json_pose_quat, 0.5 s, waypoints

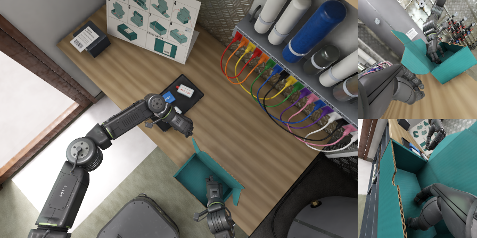R 537 -20 16, 6 1 -100, 69 72 4, 38, tips 12 14 104, 20 65 106, 5 65 105, -8 33 56, -18 33 50. L 623 203 102, 7 -34 -94, -18 92 -35, 0, tips 13 -31 104, 20 -45 106, 6 -42 105, -8 -34 55, -18 -33 50. Base. Camera 492 118 1059, 16 15 -98, 70 -72 0
{"right": {"position": [0.537, -0.020, 0.016], "rotation": [0.026, 0.375, 0.927, 0.013], "gripper": 0.038, "thumb": [0.012, 0.014, 0.104], "index": [0.020, 0.065, 0.106], "middle": [0.005, 0.065, 0.105], "ring": [-0.008, 0.033, 0.056], "little": [-0.018, 0.033, 0.050]}, "left": {"position": [0.623, 0.203, 0.102], "rotation": [0.016, -0.096, 0.980, -0.176], "gripper": 0.000, "thumb": [0.013, -0.031, 0.104], "index": [0.020, -0.045, 0.106], "middle": [0.006, -0.042, 0.105], "ring": [-0.008, -0.034, 0.055], "little": [-0.018, -0.033, 0.050]}, "base": [0.000, 0.000, 0.000]}

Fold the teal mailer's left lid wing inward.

{"right": {"position": [0.537, -0.022, 0.005], "rotation": [0.028, 0.375, 0.926, 0.019], "thumb": [0.015, 0.014, 0.105], "middle": [0.006, 0.066, 0.105], "little": [-0.017, 0.033, 0.050]}, "left": {"position": [0.640, 0.162, 0.098], "rotation": [0.020, -0.110, 0.978, -0.175], "thumb": [0.014, -0.045, 0.101], "index": [0.018, -0.036, 0.104], "middle": [0.005, -0.036, 0.103], "ring": [-0.008, -0.034, 0.054], "little": [-0.018, -0.033, 0.049]}}
